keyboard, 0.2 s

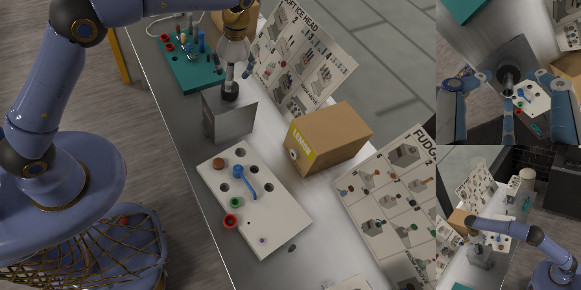R 46 599 610, -2 100 1, 76 2 -64, 66, tips 0 -40 146, 36 21 147, -35 20 146. Camera 847, 1 84 54, 100 -1 0

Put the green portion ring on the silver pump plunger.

> d1 r22 s19 q4 x1
